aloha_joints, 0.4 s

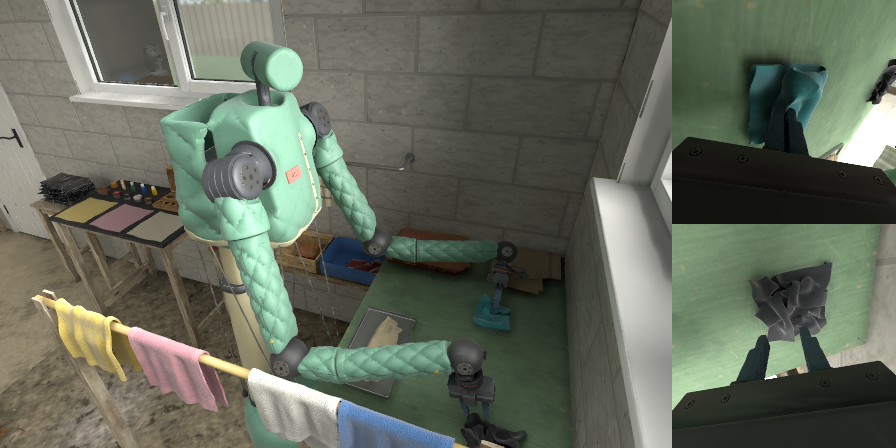R joints 17 15 -7 95 16 -96 -82, 797 -323 937, 24 0 -97, 97 0 24, 40. L joints 24 0 13 70 34 -100 -8, 819 229 839, 0 -63 -78, 0 -78 63, 3. Torso joints 945. Base. Camera 758 -1065 1974, -35 77 -53, 92 38 -6
[0.416, 0.008, 0.229, 1.224, 0.591, -1.748, -0.136, 0.03, 0.299, 0.267, -0.118, 1.662, 0.272, -1.672, -1.434, 0.36, 0.945, 0.000, 0.000, 0.000]

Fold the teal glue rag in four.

[0.414, 0.009, 0.235, 1.210, 0.602, -1.736, -0.150, 0.00, 0.299, 0.267, -0.118, 1.663, 0.272, -1.672, -1.434, 0.36, 0.945, 0.000, 0.000, 0.000]
